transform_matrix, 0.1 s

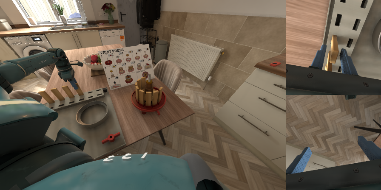R 327 -352 342, 0 0 -100, 0 100 0, 110. L 371 668 110, 0 0 -100, -63 -78 0, 33. Base. Head 26 43. Camera 104 36 506, 66 32 -68, 43 -90 0
right matrix: -1.000 0.000 0.000 0.327 0.000 1.000 0.000 -0.352 0.000 0.000 -1.000 0.342; gripper: 0.110
left matrix: 0.780 -0.626 0.004 0.371 -0.626 -0.780 -0.005 0.668 0.006 0.002 -1.000 0.110; gripper: 0.033
base: 0.000 0.000 0.000
head: 0.449 0.751

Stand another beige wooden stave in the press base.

left matrix: 0.780 -0.625 0.006 0.371 -0.625 -0.780 -0.004 0.668 0.007 -0.001 -1.000 0.104
head: 0.447 0.750
